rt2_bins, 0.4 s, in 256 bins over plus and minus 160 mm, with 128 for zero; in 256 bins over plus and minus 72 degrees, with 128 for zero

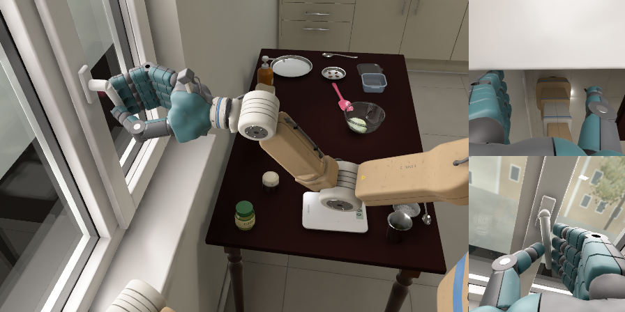R 756 -268 1456, 100 0 0, 0 -95 30, 13, tips 0 -17 179, 43 21 185, 14 21 185, -14 21 185, -43 21 185. L 633 83 1064, 0 0 -100, 0 -100 0, 156, tips 0 97 180, 43 -93 183, 14 -93 183, -14 -93 183, -43 -93 183. Camera 390 362 1937, 18 -72 -67, -98 -19 -5

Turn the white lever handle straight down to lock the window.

0 128 146 127 162 129 128 255 128 128 128 128 128 128 128 128 128 128 128 128 128 128 128 128 128 128 128 128 128 0 128 128 128 128 128 128 128 128 128 128 128 128 128 128 128
